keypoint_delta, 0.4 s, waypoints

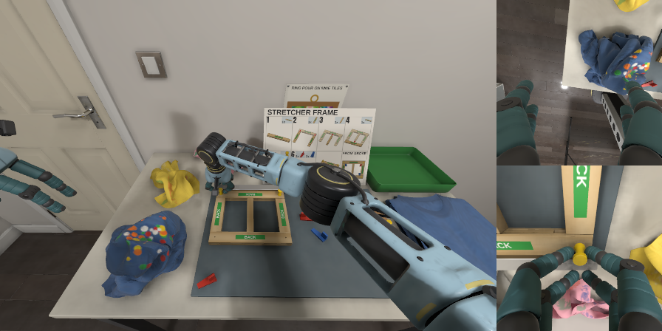R -99 509 453, -1 97 24, -100 -1 -2, 13, tips 18 -14 130, 19 15 130, -19 11 130, -19 -8 131. L -416 276 206, 0 100 0, 99 0 14, 112, tips 19 66 131, 19 -66 131, -19 -66 131, -19 66 131. Base. Camera 1357, 0 66 75, 100 0 0

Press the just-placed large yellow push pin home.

R500484499508499500492499500t500495501i500504501m500506501r500490500 L500500500
